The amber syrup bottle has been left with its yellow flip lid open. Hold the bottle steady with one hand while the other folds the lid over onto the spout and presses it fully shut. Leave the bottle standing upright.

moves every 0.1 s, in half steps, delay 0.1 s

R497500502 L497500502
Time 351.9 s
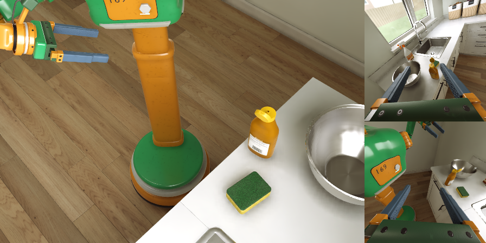C553 R445640408581548534539499408080e374633427 L548625429488539409404518520080e544649499

L499504496501498502500
L501512484505496504500
L500530464510492507500
L498548446516488511500
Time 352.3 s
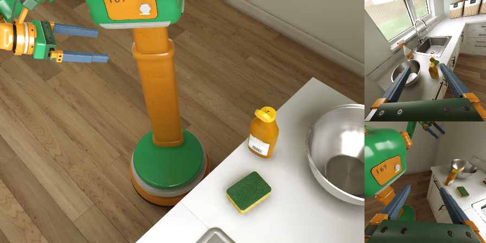C553 R445640408581548534539499408080e374633427 L548628425490542410403515518080e544648499

L493564435521484511500
R498500501 L489574433524480512500
L485580438524478512500
L482582443524478512500e520474480
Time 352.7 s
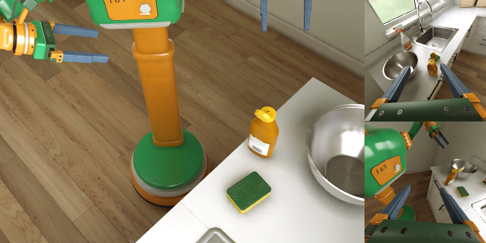C553 R445640407581548534539500408080e374633427 L547643410497556417400504507080e546644498

L479584450523476510500e523470467
L480582455523474507500e527466456
L479582460523472507500e530468447
L478584464520472507500e526474429
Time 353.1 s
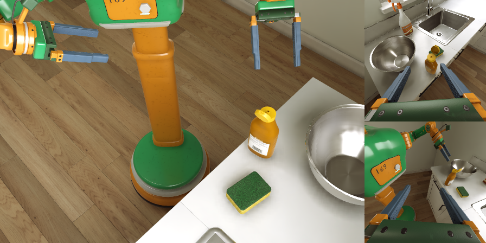C553 R445640408581548534539499408080e374633427 L543659401505569427400498491080e550639492

L474582470518470504500
L472582474516468501500
L469582479510466497500
L463580485502464493500
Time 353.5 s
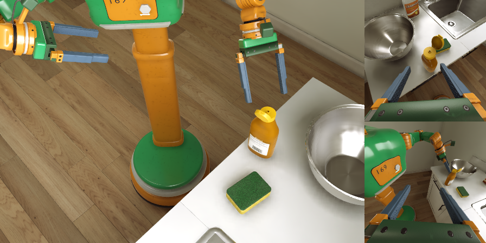C553 R445640407581548534539499408080e374633427 L538677394518578440405498469080e555634476

L462572494494466489500
L463562501486470488500
L469554506481474489500
L478546507479476489500e458538416
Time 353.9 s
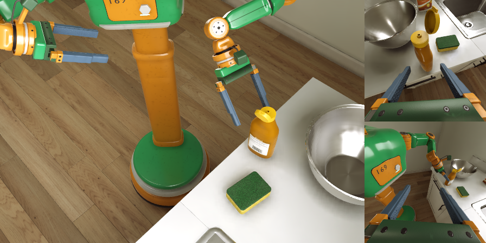C553 R445640407581548534539499408080e374633427 L531693393538572443415503447080e553636452

L485538507480480490500e458528429
L494530505482486493500e457504437
L501520502486490495500e466492453
L504510499492494496500e481490472
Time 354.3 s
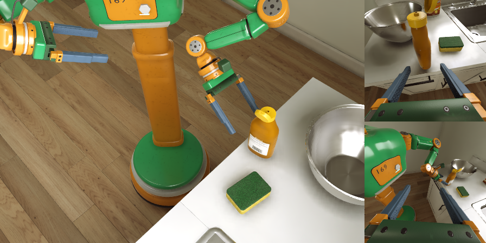C553 R445640407581548534539500408080e374633427 L529701394552560439423500436080e543641434

L503506500497496500500e489494486
hold
hold
hold
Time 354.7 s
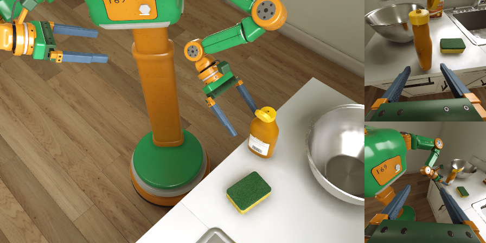C553 R445640407581548534539500408080e374633427 L529701393553559439425500434080e541641432

hold
L498500504
L498500507
hold
L500500503
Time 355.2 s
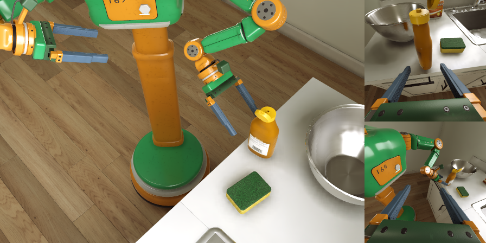C553 R445640407581548534539499408080e374633427 L529701394553559439424500434080e542641432

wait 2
L508500494500498500500
L516498485500496500500
L525498473500490500500
L530498467500484500500
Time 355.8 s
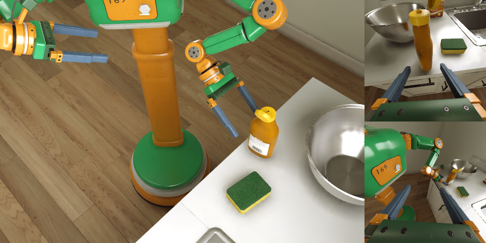C553 R445640407581548534539499408080e374633427 L531701392554559440425500433080e542640433

L533498464500480500500
R500500503 L534498466500480500488
L535496470500482500500
L531496478498488501500
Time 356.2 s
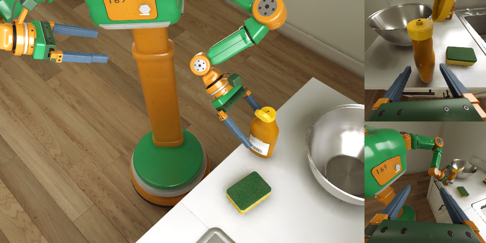C553 R445640407581548534539499408080e374633427 L538702384562559448435501424068e541639432

L523498484498494501500
L514498492
L506498498
hold
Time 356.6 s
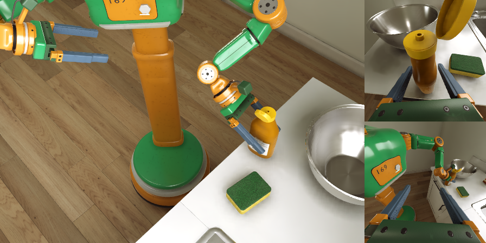C553 R445640408581548534539499408080e374633427 L543701380564559452440500420068e542638432

hold
L500500503499500498467
hold
L500500503500500500500
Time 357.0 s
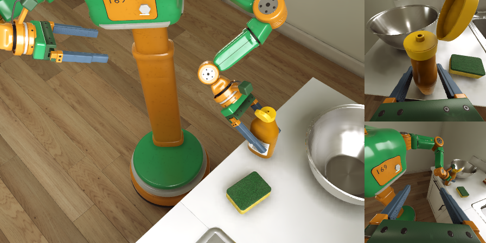C553 R445640407581548534539500408080e374633427 L543701380564559451440500420042e542638432

hold
hold
L500498503500500500492
hold
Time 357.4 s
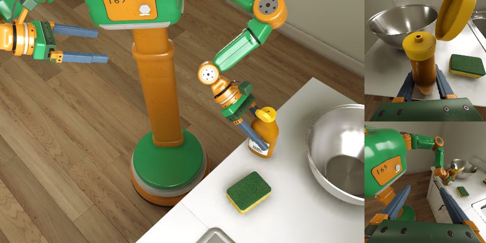C553 R445640407581548534539500408080e374633427 L543701380564559451440500420039e542638432

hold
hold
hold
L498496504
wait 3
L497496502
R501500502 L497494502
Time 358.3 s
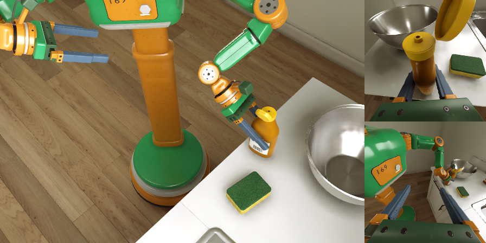C553 R445640407581548534539500408080e374633427 L543701380564559451440500420039e542638432

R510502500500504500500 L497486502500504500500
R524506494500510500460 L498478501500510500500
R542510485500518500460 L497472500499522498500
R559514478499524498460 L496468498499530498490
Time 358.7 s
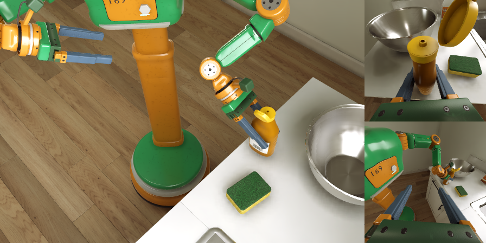C553 R449641406582548530535500406061e374633427 L543698380561559448435500424044e543637434

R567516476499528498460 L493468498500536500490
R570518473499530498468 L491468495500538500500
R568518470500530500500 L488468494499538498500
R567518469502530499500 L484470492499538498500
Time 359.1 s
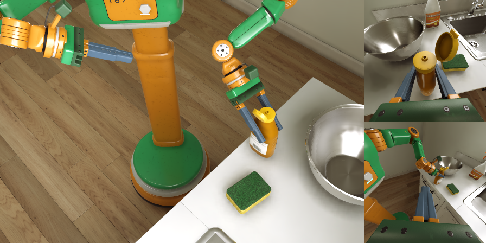C553 R463644400587548513516499401000e376634425 L542691379545559434418500443046e550634445

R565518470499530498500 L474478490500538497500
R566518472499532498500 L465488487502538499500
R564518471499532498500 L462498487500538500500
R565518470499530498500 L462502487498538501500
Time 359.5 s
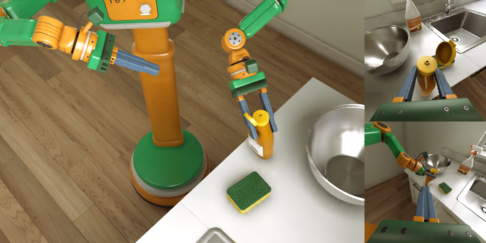C553 R478648393588548495494500400000e382634421 L536688376526559424405501468038e554634455

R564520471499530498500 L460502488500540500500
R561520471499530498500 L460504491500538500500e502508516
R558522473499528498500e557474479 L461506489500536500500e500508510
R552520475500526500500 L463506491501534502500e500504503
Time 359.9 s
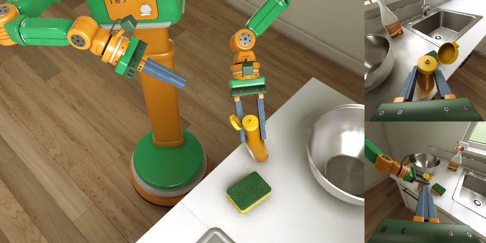C553 R493653387585548476473500404000e392629417 L529689373505559419400502496037e555635459

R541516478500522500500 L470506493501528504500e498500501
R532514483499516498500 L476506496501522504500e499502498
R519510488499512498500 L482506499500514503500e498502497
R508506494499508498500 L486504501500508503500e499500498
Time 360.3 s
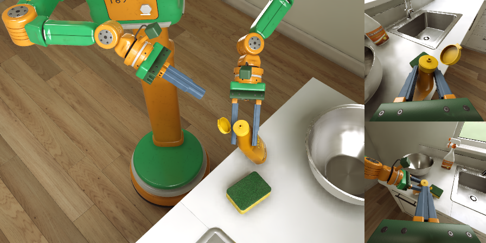C553 R502656382581547465461500408000e402628414 L523689371489559420401501515037e555635460

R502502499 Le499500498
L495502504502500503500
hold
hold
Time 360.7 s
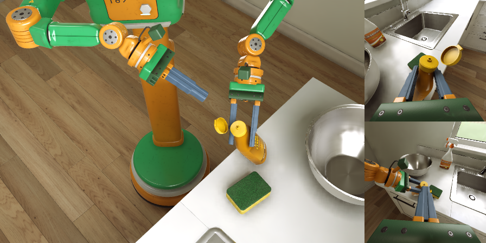C553 R503657381580547463458500409000e404629414 L522690371487559420402501518037e555635460

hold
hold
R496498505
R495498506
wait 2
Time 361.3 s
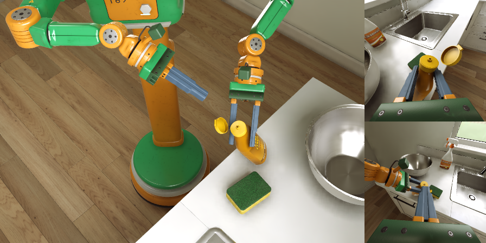C553 R502657382580547463458500409000e404629414 L522690371487559420402501518037e555635460

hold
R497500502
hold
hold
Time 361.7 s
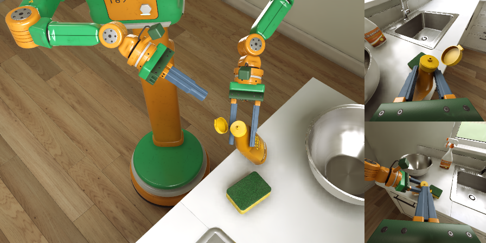C553 R502657382580547463458500409000e404629414 L522690371487559420402501517037e555635460

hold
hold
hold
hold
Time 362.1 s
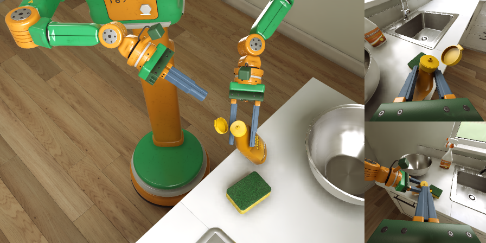C553 R502657382580547463458500409000e404629414 L522690371487559420401501517037e555635460

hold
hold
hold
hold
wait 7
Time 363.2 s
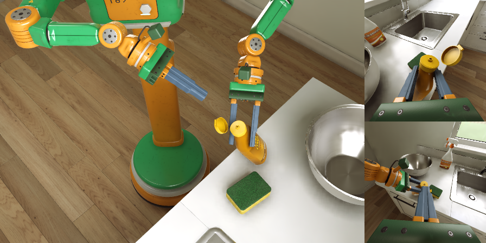C553 R502657382580547463458500409000e404629414 L522690371487559420401501517037e555635460

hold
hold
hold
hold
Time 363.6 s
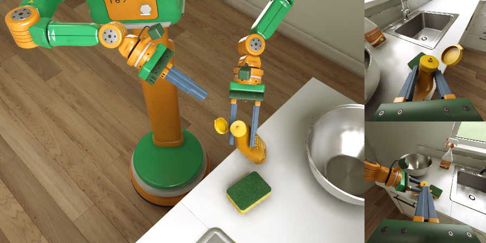C553 R502657382580547463458500409000e404629414 L522690371487559420401501517037e555635460

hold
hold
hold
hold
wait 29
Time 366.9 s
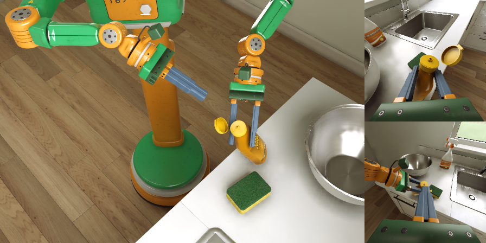C553 R502657382580547463458500409000e404629414 L522690371487559420401501517037e555635460

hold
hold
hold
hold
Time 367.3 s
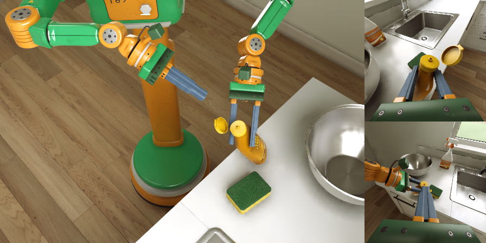C553 R502657382580547463458500409000e404629414 L522690371487559420401501517037e555635460

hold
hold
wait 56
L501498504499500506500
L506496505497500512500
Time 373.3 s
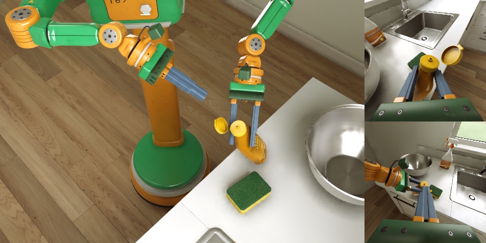C553 R502657382580547463458500409000e404629414 L522690371487559420401501517037e555635460

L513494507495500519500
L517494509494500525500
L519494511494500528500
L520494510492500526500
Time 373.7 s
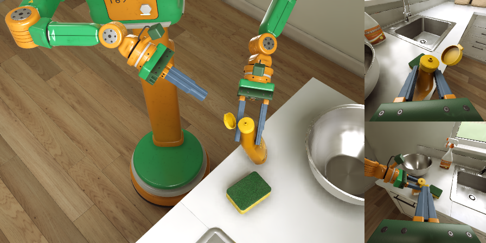C553 R502657382580547463458500409000e404629414 L526688372479553418402488517037e556635464

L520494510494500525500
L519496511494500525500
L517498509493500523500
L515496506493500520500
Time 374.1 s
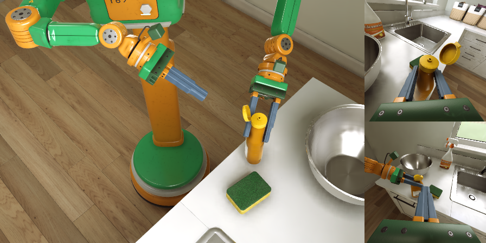C553 R502657382580547463458500409000e404629414 L531687374470544415406471518037e556635469

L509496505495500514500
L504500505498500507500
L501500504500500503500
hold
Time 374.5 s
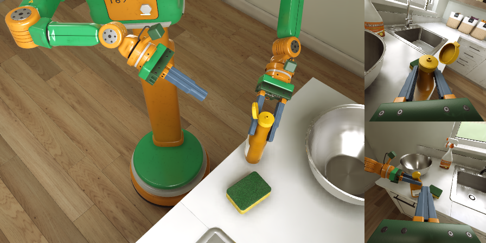C553 R502657382580547463458500409000e404629414 L534687374466538414409464520037e556636469

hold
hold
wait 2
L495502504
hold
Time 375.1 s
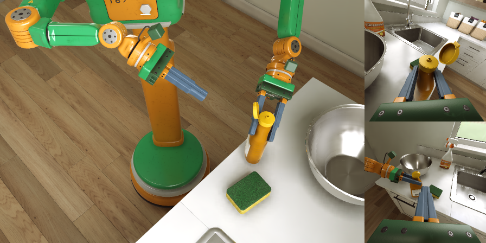C553 R502657382580547463458500409000e404629414 L534687374466539414409463519037e556636469

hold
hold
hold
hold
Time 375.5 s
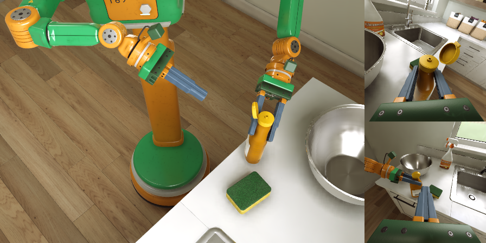C553 R502657382580547463458500409000e404629414 L534687375466539414409463519037e556636469

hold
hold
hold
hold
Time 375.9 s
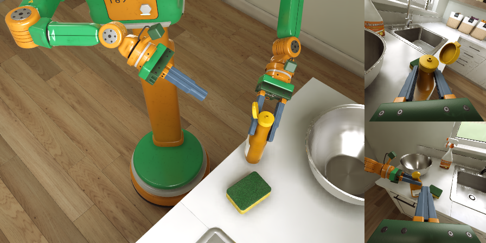C553 R502657382580547463458500409000e404629414 L534687375466539414409463519037e556636469

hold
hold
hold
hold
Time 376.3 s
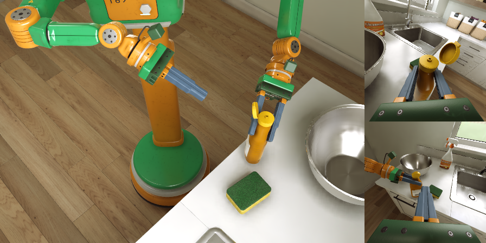C553 R502657382580547463458500409000e404629414 L534687375466539414409463519037e556636469

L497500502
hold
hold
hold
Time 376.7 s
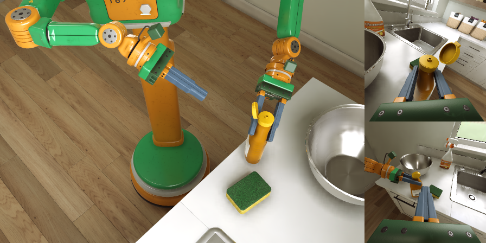C553 R502657382580547463458500409000e404629414 L534687375466539414409463519037e556636469

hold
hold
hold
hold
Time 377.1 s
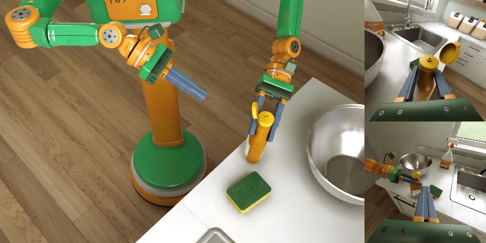C553 R502657382580547463458500409000e404629414 L534687375466539414409463519037e556636469

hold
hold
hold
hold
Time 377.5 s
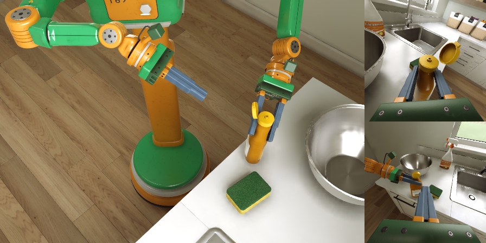C553 R502657382580547463458500409000e404629414 L534687375466539414409464519037e556636469

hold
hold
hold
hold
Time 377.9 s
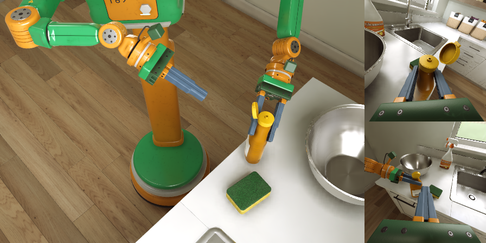C553 R502657382580547463458500409000e404629414 L534687375466539414409463519037e556636469

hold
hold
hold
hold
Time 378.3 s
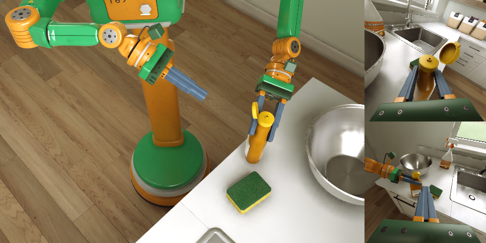C553 R502657382580547463458500409000e404629414 L534687375466539414409464519037e556636469

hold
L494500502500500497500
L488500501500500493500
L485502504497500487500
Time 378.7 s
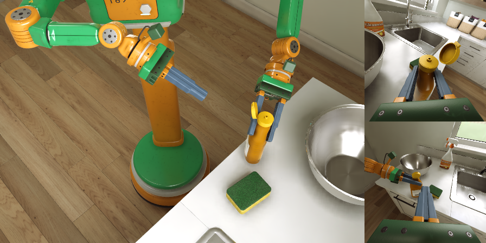C553 R502657382580547463458500409000e404629414 L533687374467539414408465519037e556636469

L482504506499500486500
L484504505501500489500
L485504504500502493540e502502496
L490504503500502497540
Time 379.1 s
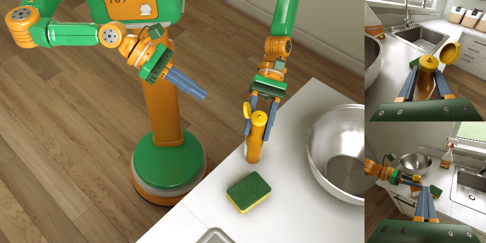C553 R502657382580547463458500409000e404629414 L531687375471541414406474520037e556638471

L494504502502500499535
hold
hold
hold
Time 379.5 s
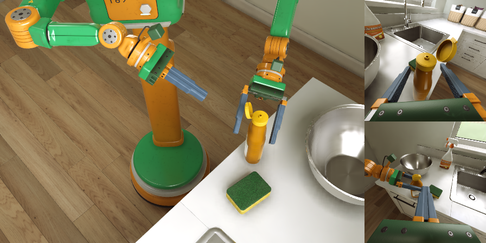C553 R502657382580547463458500409000e404629414 L530688375471542414405475520080e556637470

hold
L497498502
hold
hold
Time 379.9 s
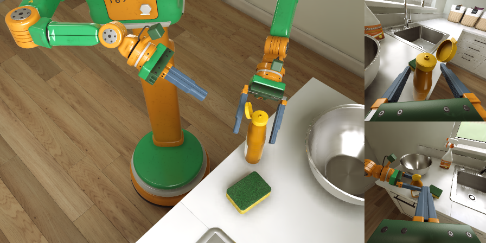C553 R502657382580547463458500409000e404629414 L530688375471542414405474520080e556638470

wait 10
L500506503501502494500
L501514504504504489500
L501518504508504484500e500504493
L502516503509502478500e498508494
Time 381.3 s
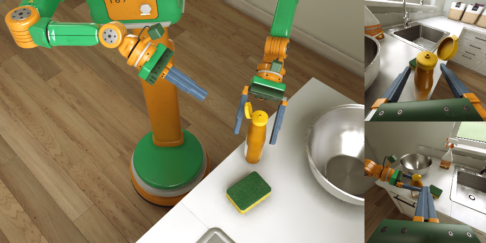C553 R502657382580547463458500409000e404629414 L530690375471544415405478521080e556637470

L504516502509500475500e498506494
L506518501510498474500e501496484
L505524504513496475488e502490476
L505524504509490483500e500486474
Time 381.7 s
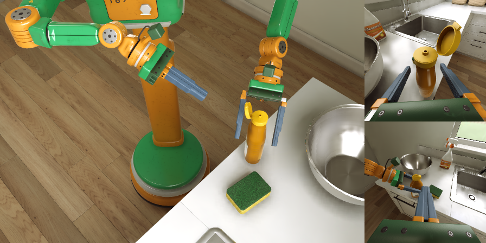C553 R502657382580547463458500409000e404629414 L532695375480556419402495520078e556638467

L502514503502490493500
hold
hold
hold
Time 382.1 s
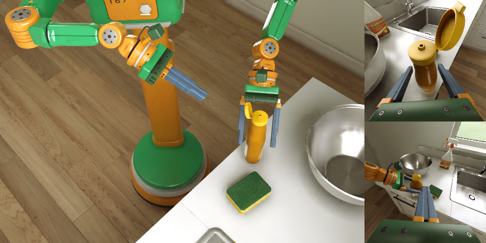C553 R502657382580547463458500409000e404629414 L533697375487559420401499515068e556637466

hold
hold
L498496501
hold
hold
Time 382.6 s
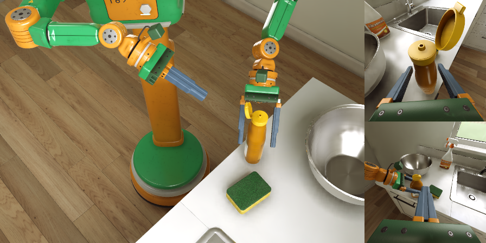C553 R502657382580547463458500409000e404629414 L533697375487559420401499516068e556637466

hold
L500500503502498499467
L500502503
L500500503500500500500
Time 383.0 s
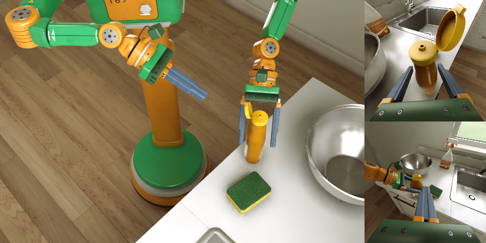C553 R502657382580547463458500409000e404629414 L533697375488559420401499515056e556637465

hold
hold
L500500503499500498494
hold
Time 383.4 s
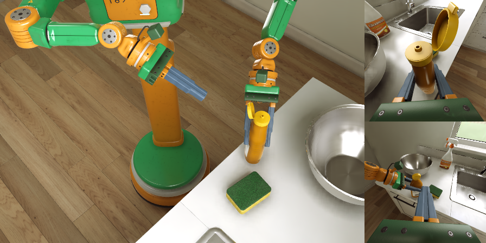C553 R502657382580547463458500409000e404629414 L533697375487559420401499515040e556637465

hold
hold
hold
L501488502
L500474503
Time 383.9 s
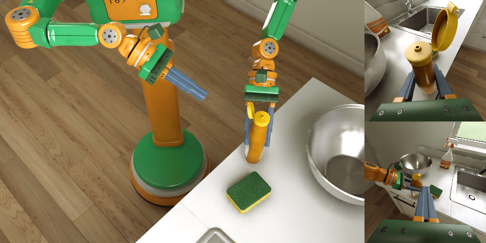C553 R502657382580547463458500409000e404629414 L533697376488559420401500515039e556637465

L497452502
L490438503500502500500
L472444496
L457464487
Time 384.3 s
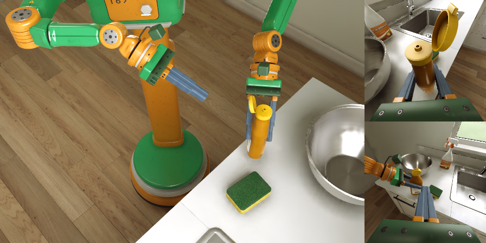C553 R503657382580547463458500409000e404629414 L533689375488560421401500515039e556638469

L454486483497502500500
L459504483
L470508490500502500500
L480504497
